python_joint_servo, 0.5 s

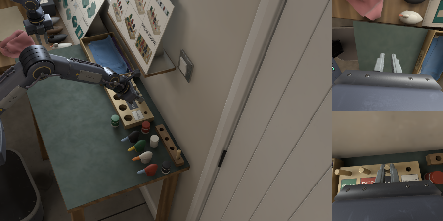R joints -11 51 -21 76 -20 15 20, 717 -236 60, 64 -6 -76, -10 -99 0, 12. L joints -6 21 6 102 -27 58 -70, 458 180 131, 9 -1 -100, 99 -9 9, 18. Torso joints 446. Base. Camera 93 -1202 1362, 40 50 -76, 85 -52 11
right.servo_j([-0.198, 0.893, -0.366, 1.323, -0.357, 0.257, 0.355])
right.gripper.move(0.012)
left.servo_j([-0.107, 0.375, 0.103, 1.787, -0.465, 1.011, -1.222])
left.gripper.move(0.018)
torso.move(0.446)
base.move(0.000, 0.000, 0.000)

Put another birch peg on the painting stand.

right.servo_j([-0.199, 0.899, -0.370, 1.316, -0.359, 0.263, 0.354])
right.gripper.move(0.031)
